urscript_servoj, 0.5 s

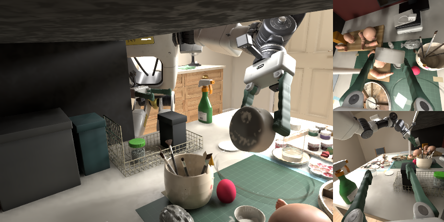R joints 69 16 -114 128 53 -26 -170, 327 164 182, 47 88 0, 88 -47 0, 106. L joints 105 48 -51 60 -62 -12 30, 845 483 216, 65 -21 -73, -67 -60 -43, 82. Torso joints 366. Camera 1275 395 377, -94 -21 -27, -20 98 -5
servoj([1.2079, 0.2815, -1.9893, 2.2276, 0.9314, -0.4565, -2.9703]) # right
rq_move(36) # right
servoj([1.8341, 0.8368, -0.8926, 1.0405, -1.0849, -0.2086, 0.5304]) # left
rq_move(86) # left
set_torso([0.366])

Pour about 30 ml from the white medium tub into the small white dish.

servoj([1.2145, 0.2810, -1.9861, 2.2220, 0.9251, -0.4603, -2.9558]) # right
servoj([1.8670, 0.8289, -0.8540, 1.0291, -1.1360, -0.2318, 0.5358]) # left
rq_move(112) # left
